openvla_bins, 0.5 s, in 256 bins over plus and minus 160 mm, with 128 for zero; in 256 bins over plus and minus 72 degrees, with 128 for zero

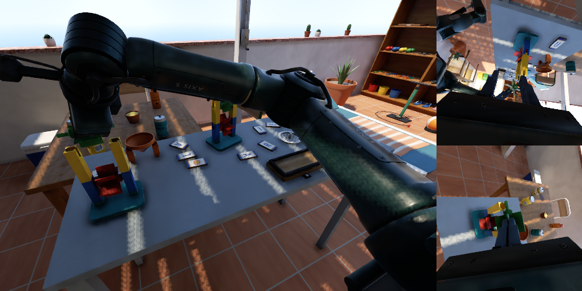R -271 -40 362, -62 33 71, -31 -94 17, 2. L -434 28 282, 67 40 63, -41 -51 76, 44. Base. Head -23 34. Camera 441, 0 -83 -56

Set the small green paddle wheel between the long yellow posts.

117 139 151 130 127 129 1 128 128 128 128 128 128 103 128 128 128 128 128
